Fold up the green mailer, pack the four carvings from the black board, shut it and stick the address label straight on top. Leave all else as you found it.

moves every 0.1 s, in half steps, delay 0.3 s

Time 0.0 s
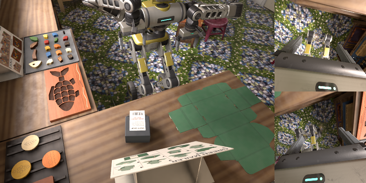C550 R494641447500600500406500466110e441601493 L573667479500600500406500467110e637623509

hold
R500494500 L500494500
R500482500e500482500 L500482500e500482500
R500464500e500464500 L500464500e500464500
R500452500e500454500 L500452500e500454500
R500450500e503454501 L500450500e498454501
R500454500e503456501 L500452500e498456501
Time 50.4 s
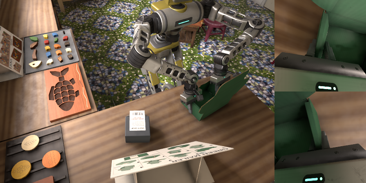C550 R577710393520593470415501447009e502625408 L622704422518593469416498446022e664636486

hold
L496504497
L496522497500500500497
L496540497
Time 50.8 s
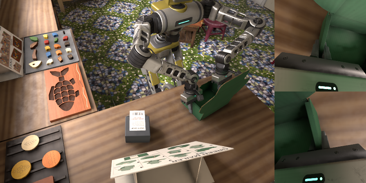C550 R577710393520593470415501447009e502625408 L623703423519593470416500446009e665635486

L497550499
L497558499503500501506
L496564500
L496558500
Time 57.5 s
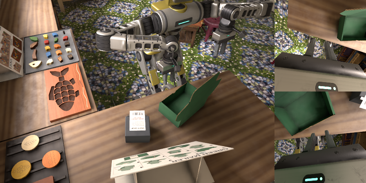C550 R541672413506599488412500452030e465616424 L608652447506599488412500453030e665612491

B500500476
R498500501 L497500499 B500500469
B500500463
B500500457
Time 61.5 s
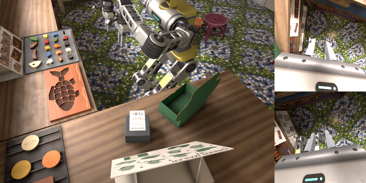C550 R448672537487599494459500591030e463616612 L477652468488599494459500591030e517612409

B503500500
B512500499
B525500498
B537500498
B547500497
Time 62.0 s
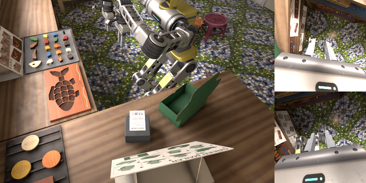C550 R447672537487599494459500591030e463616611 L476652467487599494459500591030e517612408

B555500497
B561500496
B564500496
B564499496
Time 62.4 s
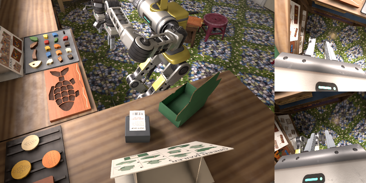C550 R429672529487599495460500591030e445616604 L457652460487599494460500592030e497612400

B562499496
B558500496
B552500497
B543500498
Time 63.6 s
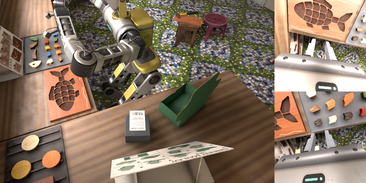C550 R383672511487599495461500592030e401616586 L411652441488599495461500592030e449612381

B501500529
R499500498 B501500535
B500500540
L502500499 B500500545
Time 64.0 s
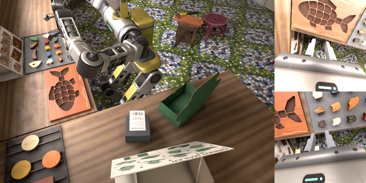C550 R383672505488599494455500590030e396616581 L414652437488599494455500590030e455612379

B500500549
B500500554
B500500558
R502500499 B500500562
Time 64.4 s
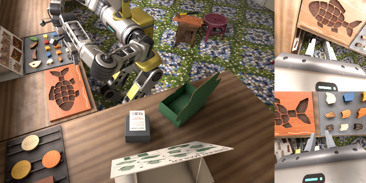C550 R381672489489599492443500582030e383616565 L423652426489599492443500582030e473612376

B500500566
B500500570
L502500499 B500500573
B500500575
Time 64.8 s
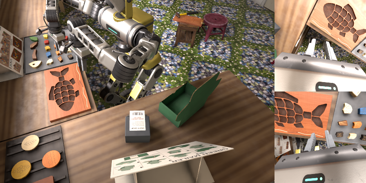C550 R383672472490599491430500572030e373616550 L434652417490599491430500572030e489612375

B500500578
B500500580
B500500582
B500500584
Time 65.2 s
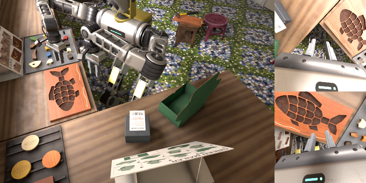C550 R390672449492599489416500554030e363616524 L452652406492599489416500555030e514612378

B500500585
B500500585
B500500585
B500500586
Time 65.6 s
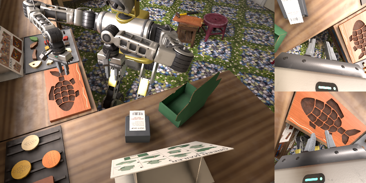C550 R403672426496599487405500532030e359616492 L474652400496599487405500532030e541612388

B500500586
B500500585
B500500583
B500500581
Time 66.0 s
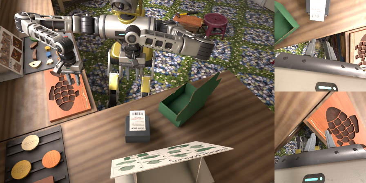C550 R423672406499599487400500506030e363616459 L498652400499599486400500506030e566612405

B500500580
B500500578
B500500575
B500500572
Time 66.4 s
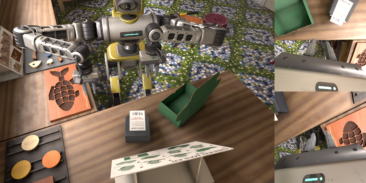C550 R449672392503599487402500478030e379616421 L522652406503599487402500478030e588612434

B500500569
B500500566
B500500562
B500500558
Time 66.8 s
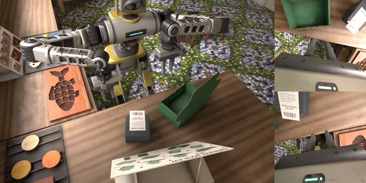C550 R469672386505599488409500459030e392616404 L538652415505599487409500460030e597612452

B500500554
B500500549
L499500498 B500500544
B500500539
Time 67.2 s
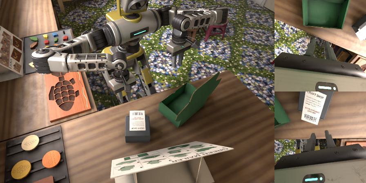C550 R490672384508599489419500442030e414616384 L553652427508599489419500442030e602612478

B500500534
B500500529
R499500498 B500500524
B500500518
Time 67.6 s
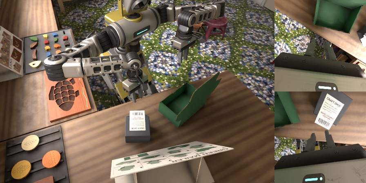C550 R502672385509599490426500433030e425616378 L559652434509599490426500433030e603612489

R497500499 B500500512
L499500498 B500500507
hold
hold
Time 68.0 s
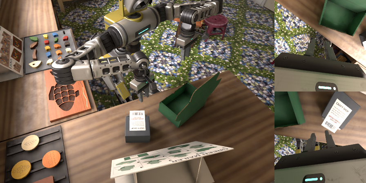C550 R509672386510599490430500428030e433616373 L563652439510599490430500428030e603612498

hold
R450506468501484511540 L517510506499498498500
R398510435504468520540 L536522515498496496500
R378512424505464522540 L539526517498494496500
R380512424504464523540 L541524516
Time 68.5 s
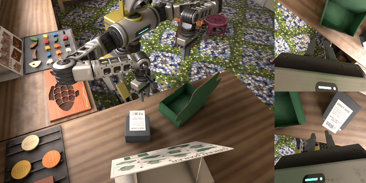C550 R509672387510599490431500428030e434616373 L563652439510599491431500428030e603612499

R380514423503462526540 L542524518497496499500
R379514421504462528500 L542526518496494497500
R379512421503464526500 L541526516498494496500
R382512419503464526500 L541526516498494496500
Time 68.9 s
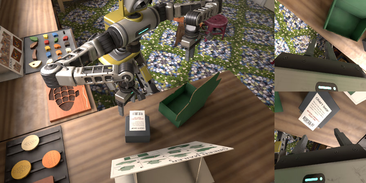C550 R486674372497600494451493413100e416628380 L571657442512599490433500426030e606616506

R386514414503464526500e478524526 L542524518498494496500
R392518409502466524500e487518514 L542524518498496496500
R399520400503468521500e495510507 L541524516498496496500
R405522395503468521500 L541524516498494496500
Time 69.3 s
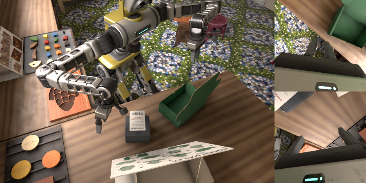C550 R460677355480598494479490403110e406635388 L580663446514598488436500423030e608621514

R412524391500468521500 L541526516498494496500
R415526387500470521500 L541526516498496496500
R416526384502472520500 L541524516496496497500
R420526384502470520500 L542524518496494497500
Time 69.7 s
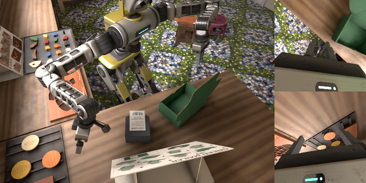C550 R438682334467594491505492400110e405637389 L589668450517598487439500420030e609624522

R425522389499472519500 L541524516498494496500
R429522396500474516500 L537522514
R451514429500480512500 L524514510499498498500
R482504467 L510506506
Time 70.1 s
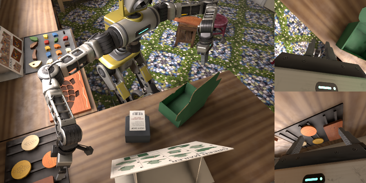C550 R420688310457589485527497404110e412633383 L598674453520597485442499418030e609628530

hold
hold
R502500499498500501500
hold
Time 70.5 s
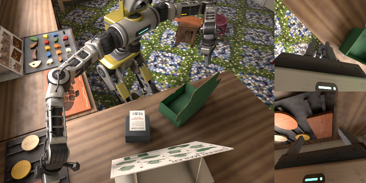C550 R409691295452585480539501408110e422631376 L604677456521597485444500417030e608630534

hold
L499498498
hold
hold
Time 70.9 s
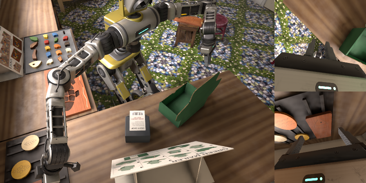C550 R409691295451585479539500408110e422631376 L604677456521597485444500417030e608630534

R483526489498502501500
R466552480
R463558479499502503500
R470550482
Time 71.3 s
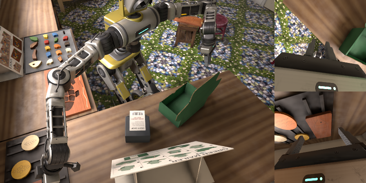C550 R409691295451585479539500408110e422631376 L604677456521597485444500417030e608629534

R478538489
R484526493
R491514496
hold
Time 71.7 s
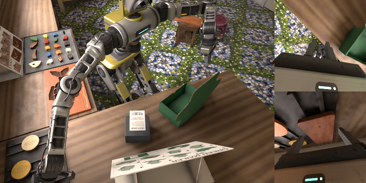C550 R401703291450584479538500407110e431637372 L604677455521597485444500417030e608629534

R500500500
hold
R500500500500500500470
hold
hold
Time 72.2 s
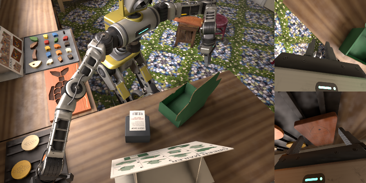C550 R400706290450584479538500408110e435641371 L604677456521597485444500417030e608629534

hold
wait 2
R501494502
R507464508
R510428515
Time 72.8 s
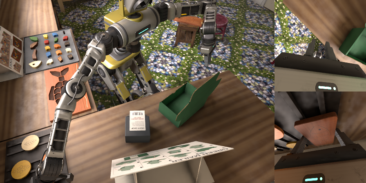C550 R400706290450584479538500408089e435641371 L604677455521597485444500417030e608629534

R514412517
R518416520
R534432529
R553448542500498500500
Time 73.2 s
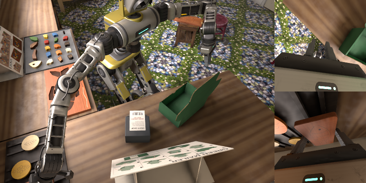C550 R401698292450584479538500408089e428635373 L603677455521597485444500417030e608629534

R579472557
R601490567501498502500
R613498572503496501500
R614500574502496499500
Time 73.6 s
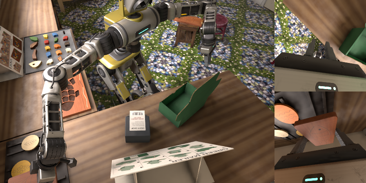C550 R409683298450584478539499408089e417631379 L604677455521597485444500417030e608629534

R613502577502496499500
R613502577502496499500
R613500577503496501500
R613500577503496501500e546478472
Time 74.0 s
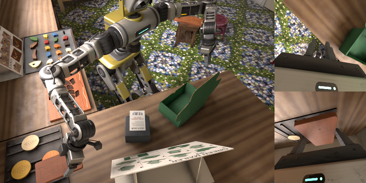C550 R434681315451584476541499409089e414632381 L603677455521597485444500417030e608629534

R615502576502496499500e556472469
R615502576502496499500e567472468
R613502577503496501500e580474467
R613500577503496501500e593474469
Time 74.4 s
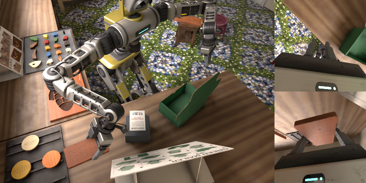C550 R456681329451583475544499410089e420629378 L603677455522597485444500417030e608629534

R615500576503496501500
R616502578503496501500e610478480
R614502579504494498500e617464492
R614502579504494498500e620464502
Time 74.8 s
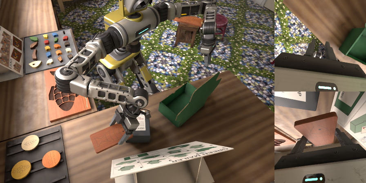C550 R480680345452584473547499412089e436623371 L603677455522597485444500417030e608629534

R614502579504494498500e619480509
R613504581504492495500e620476523
R613502579504490495500e614476533
R613500579506490494500e608488538
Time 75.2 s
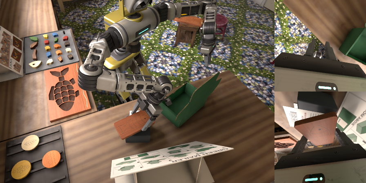C550 R504680361453584472550499413089e460617369 L604677455522597485444500417030e608629533

R613502579506490494500
R613500579505490493500
R613500581505488493500
R613502579505488493500e595514569
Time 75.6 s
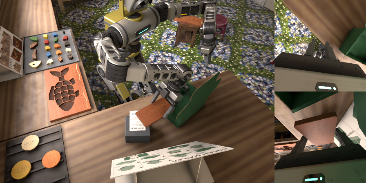C550 R529680378458586472556500417089e485613375 L604677456522597485444500417030e608629534

R613502579504488495500e590514580
R605500574504490495500e580518583
R566500548503494496500
R523502517
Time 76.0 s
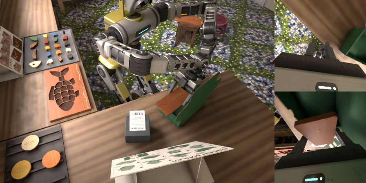C550 R553680395464589471562500422089e506616387 L604677455522597485444500417030e608630533

hold
R500502500502500499500
R500504500504500498504
R501526502511500487500
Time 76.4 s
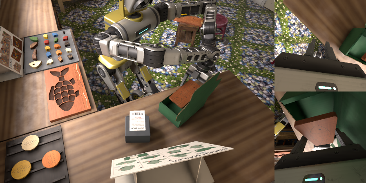C550 R568680405467590471566500425089e518618399 L604677456522597485444500417030e608629534

R504550503521500477500
R503566501526500472500 L500500500
R503570501524500473500
R502558504515500482500e475528471
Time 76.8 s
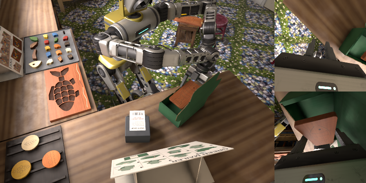C550 R568683405472592475566500425089e516619396 L604677456521597485444500417030e608629534

R501544502508500493500
R500536500
R499534498
R500536500
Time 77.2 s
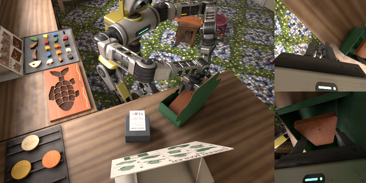C550 R568698406490599491566500425089e508628386 L604677455521597485444500417030e608629534

R498538501
R498536501
R500534500
R500520500
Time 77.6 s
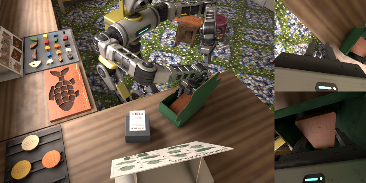C550 R568704406489599491566500425089e509631387 L604677456521597485444500417030e608629534

R500508500
hold
hold
R500500500500500500500
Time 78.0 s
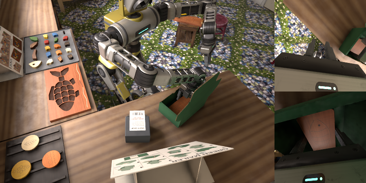C550 R568710406489599491566500425089e509634387 L603677456522597485444500417030e608629534

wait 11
R500500500500500500510
hold
hold
hold
hold
hold
hold
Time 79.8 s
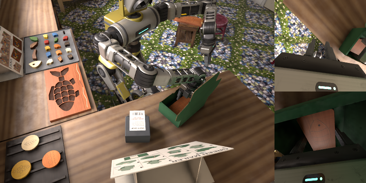C550 R568710406489599491566500425089e509634387 L604677456521597485444500417030e608629534

hold
R500496500
R500460500
R499420498
R493402495501504497500
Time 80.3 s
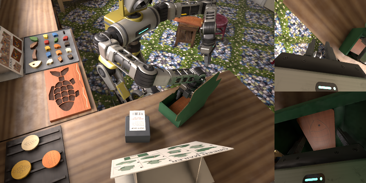C550 R568710406489599491566500425099e509634387 L604677456521597485444500417030e608629534

R481408486501510497500e468446479
R451438465500522496500e442458461
R422468445501536493500e412476444
R402488431500546491500e386488438
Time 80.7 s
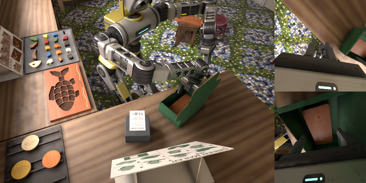C550 R567693405491599491564499423099e507627385 L604677456521597485444500417030e608629534

R396496427499548489500e374490446
R393498427499548489500
R393498427500550488500
R393498427500550488500
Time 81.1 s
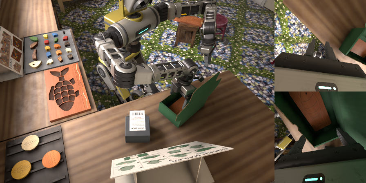C550 R550686393495600493541495409099e489621375 L604677456521597485444500417030e608629534

R393498427500548491500
R391498428500546491500e372512512
R391498430500544491500
R388500438498538492500
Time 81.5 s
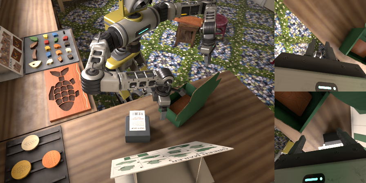C550 R524686375502600493500493400099e451623368 L604677456521597485444500417030e608630534

R384502443499532494500
R381504449500528496500
R378506453500524496500
R377506456500522496500
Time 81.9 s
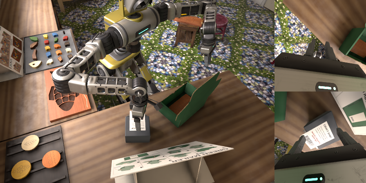C550 R502686362506599491473493404099e430626373 L604677456521597485444500417030e608630534

R377506456500522496500
R377506456498522496500e435534573
R376508457498520496500e450536567
R378508458500520496500
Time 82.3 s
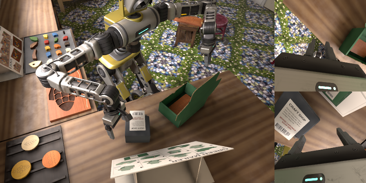C550 R476687352509599490456495410099e408634387 L604677456521597485444500417030e608630534

R378506458500522496500
R377506456498522496500
R377506456499522498500e485514531
R377506456501522497500e494514517
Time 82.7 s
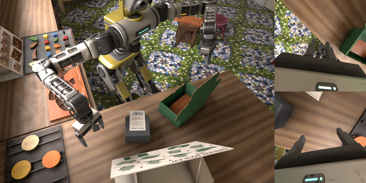C550 R449688343511599488442497419099e396641402 L604677456521597485444500417030e608629534

R377506456500522496500
R376506454498522496500
R383504457498520496500
R424502471499514498500
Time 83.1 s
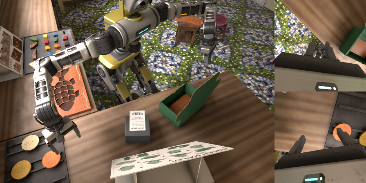C550 R422689334512598487429499429099e392644409 L604677456521597485444500417030e608629534

hold
R500498496
hold
hold
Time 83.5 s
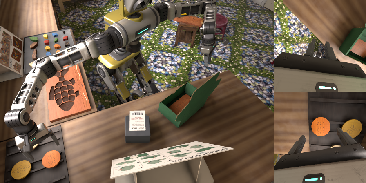C550 R402690327513598485421501438099e393643407 L604677456521597485444500417030e608629534

R502500499
R504520495500500500503
R508560489498500501500e505512493
R510580485e508516493
R509568488
